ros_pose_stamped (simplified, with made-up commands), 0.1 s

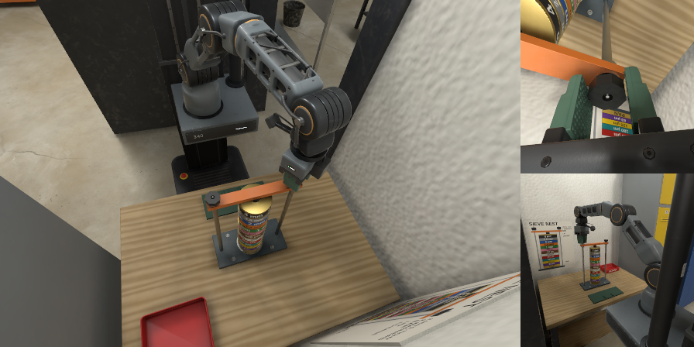R 604 122 361, -1 1 -100, -52 86 1, 33. Base. Camera 852 -89 807, -52 25 -82, 33 94 8
pose: {position: {x: 0.6041, y: 0.1220, z: 0.3606}, orientation: {x: 0.268, y: -0.963, z: -0.006, w: 0.005}}
gripper: {position: 0.0330}
base: {forward: 0.0000, left: 0.0000, turn_left: 0.000}

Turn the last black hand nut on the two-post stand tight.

pose: {position: {x: 0.6045, y: 0.1217, z: 0.3604}, orientation: {x: 0.270, y: -0.963, z: -0.004, w: 0.007}}
gripper: {position: 0.0439}
